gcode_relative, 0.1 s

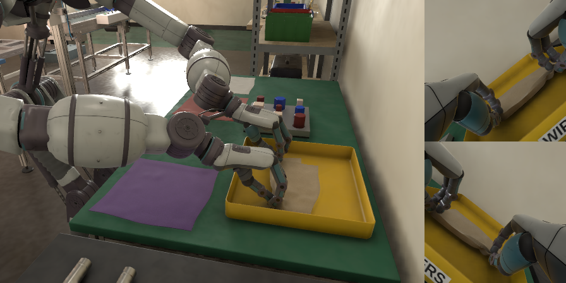R 827 -397 829, 41 1 -91, 90 14 41, 0, tips 25 57 151, 30 77 153, 4 61 154. L 827 -202 831, 42 0 -91, -90 14 -42, 0, tips 22 -55 151, 34 -69 155, 6 -66 153. Base. Camera 840 -1034 1303, -20 86 -47, 97 23 0

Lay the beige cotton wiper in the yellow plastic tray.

T1 G91 G1 X0.0 Y0.0 Z0.0 A0.0 B0.0 C0.0 S23.7
T1 M100 (thumb) -0.6 -10.1 1.2
T1 M100 (index) -0.1 4.3 0.7
T1 M100 (middle) 0.3 4.3 -0.2
T2 G91 G1 X0.0 Y0.0 Z0.0 A0.0 B0.0 C0.0 S24.1
T2 M100 (thumb) -0.3 9.5 1.8
T2 M100 (index) -0.2 -8.5 1.4
T2 M100 (middle) 0.3 -5.2 0.8
